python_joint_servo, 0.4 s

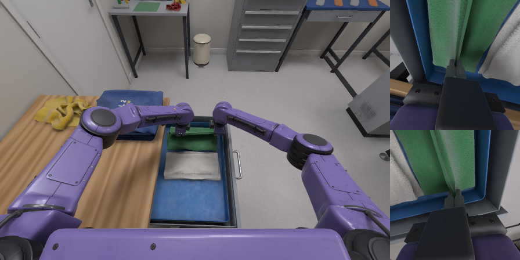R joints 64 22 92 65 -92 -80 -19, 593 -119 757, 13 0 -99, 99 -3 13, 6. L joints 83 5 55 58 -72 -72 -13, 587 89 762, 14 20 -97, -99 4 -14, 5. Torso joints 778. Base. Head 0 56. Camera 121 0 1482, 56 0 -83, 0 -100 0
right.servo_j([1.113, 0.377, 1.609, 1.126, -1.613, -1.393, -0.323])
right.gripper.move(0.006)
left.servo_j([1.452, 0.093, 0.962, 1.018, -1.248, -1.256, -0.222])
left.gripper.move(0.005)
torso.move(0.778)
base.move(0.000, 0.000, 0.000)
head.move(0.000, 0.976)

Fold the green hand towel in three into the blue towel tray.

right.servo_j([1.092, 0.391, 1.600, 1.151, -1.615, -1.390, -0.309])
left.servo_j([1.426, 0.111, 0.970, 1.057, -1.274, -1.265, -0.191])
left.gripper.move(0.000)
torso.move(0.777)
